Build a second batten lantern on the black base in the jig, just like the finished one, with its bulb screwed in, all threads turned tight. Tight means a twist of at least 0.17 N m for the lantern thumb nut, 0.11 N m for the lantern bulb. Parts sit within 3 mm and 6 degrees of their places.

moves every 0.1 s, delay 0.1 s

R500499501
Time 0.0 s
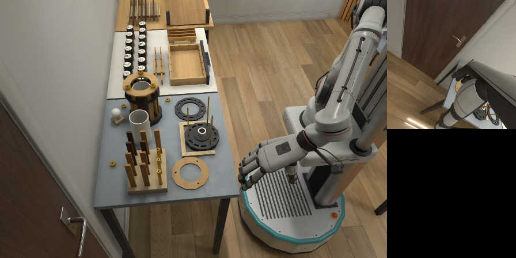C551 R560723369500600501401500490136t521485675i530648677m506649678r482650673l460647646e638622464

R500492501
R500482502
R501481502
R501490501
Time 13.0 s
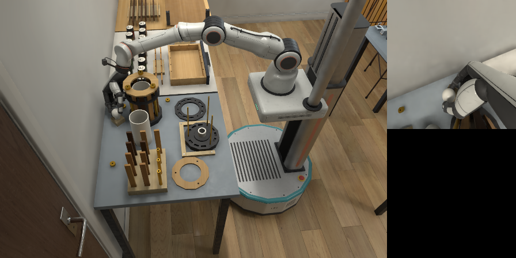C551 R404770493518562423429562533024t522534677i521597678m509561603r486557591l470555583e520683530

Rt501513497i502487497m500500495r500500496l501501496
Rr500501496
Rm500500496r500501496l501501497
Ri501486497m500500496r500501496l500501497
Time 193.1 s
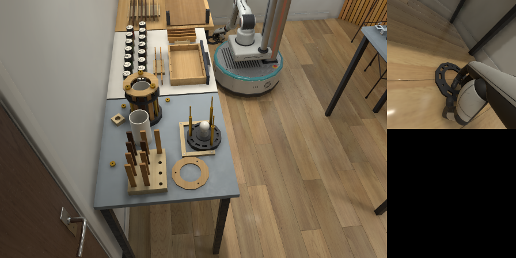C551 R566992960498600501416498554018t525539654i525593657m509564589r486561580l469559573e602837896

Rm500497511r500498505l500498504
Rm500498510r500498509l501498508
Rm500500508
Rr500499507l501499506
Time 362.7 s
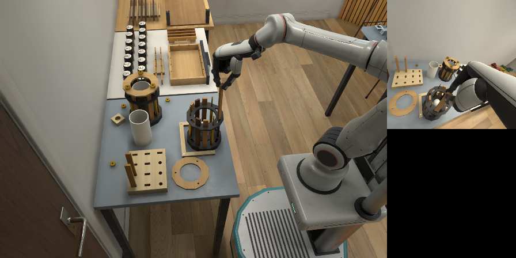C551 R524693458487598486416496554000t521553676i523578678m509563589r486560580l469559572e638626380

R498509499
R499508500
R500508500
R501509500
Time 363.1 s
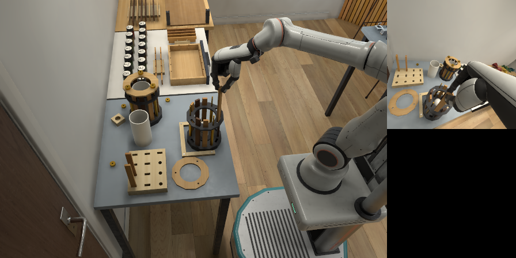C551 R524697458487598486416497554000t521553676i523578678m509563589r486560580l469559572e637626381

R500506500
R500502500
hold
hold
hold
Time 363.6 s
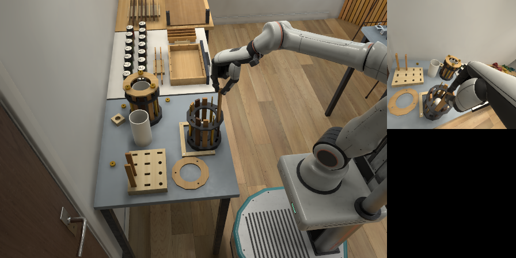C551 R524699458487598486416496554000t521553676i523578678m509563589r486560580l469559572e637626381

R502517500500501501500
R503535500500501502500
R503543500
R502542500
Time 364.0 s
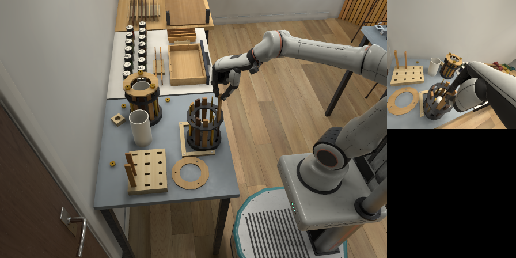C551 R525709457486598486416495554000t521553676i523578678m509563589r486560580l469559572e637626381

R501540500t503511496m500501500r500501499
R501536500
R501529500
R500520500
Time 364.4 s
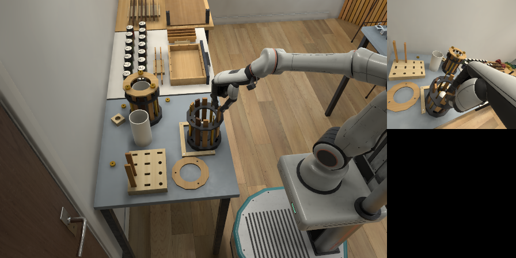C551 R525725457486598486416496554000t522553676i523578678m509564589r486561579l469559572e633625385

R500510500
hold
hold
hold
hold
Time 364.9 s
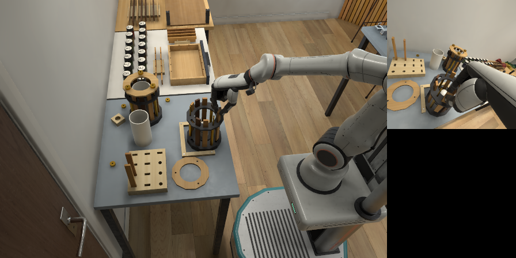C551 R525729457485598486416495554000t522553676i523578678m509564589r486561579l469559572e631624386

R501503500500500501500
R501506500
R501506500500500501500
R500503500
